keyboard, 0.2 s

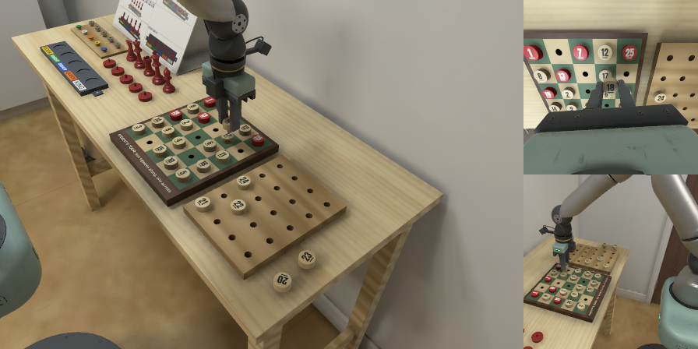R -51 507 717, 0 100 0, 70 0 -72, 27. Camera 588, 2 68 74, 100 -4 0

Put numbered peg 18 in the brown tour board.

> a10 f1 w46 x27
